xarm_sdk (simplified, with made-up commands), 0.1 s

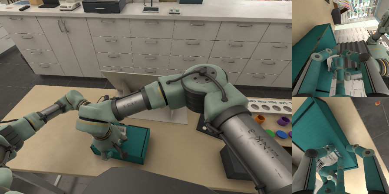R 319 206 85, 15 2 -99, -51 86 -6, 35, tips 0 -25 147, 23 13 147, -22 13 147. L 394 222 117, -28 -95 -13, 32 -22 92, 16, tips 0 15 147, 16 -9 147, -13 -7 146. Base. Camera 103 21 622, 68 16 -71, 23 -97 0
right.set_servo_cartesian([319.1, 205.9, 85.1, -176.4, 7.9, -148.9])
right.set_gripper_position(212)
right.move_thumb(0.0, -25.2, 146.9)
right.move_index(22.9, 13.0, 147.0)
right.move_middle(-22.0, 13.1, 146.8)
left.set_servo_cartesian([393.6, 222.3, 116.6, 97.8, 21.2, -13.5])
left.set_gripper_position(97)
left.move_thumb(0.0, 15.5, 146.8)
left.move_index(15.7, -8.7, 147.2)
left.move_middle(-12.8, -7.4, 146.5)
base.move(0.0, 0.0, 0.0)

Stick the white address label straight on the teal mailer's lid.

right.set_servo_cartesian([317.8, 205.4, 76.9, -176.4, 7.2, -148.5])
right.set_gripper_position(240)
right.move_thumb(0.0, -27.6, 147.6)
right.move_index(23.2, 13.4, 147.0)
right.move_middle(-20.7, 21.8, 148.4)
left.set_servo_cartesian([398.5, 222.7, 117.5, 97.8, 21.2, -13.5])
left.set_gripper_position(93)
left.move_thumb(0.0, 15.6, 146.8)
left.move_index(14.1, -7.5, 147.2)
left.move_middle(-13.0, -7.5, 146.8)
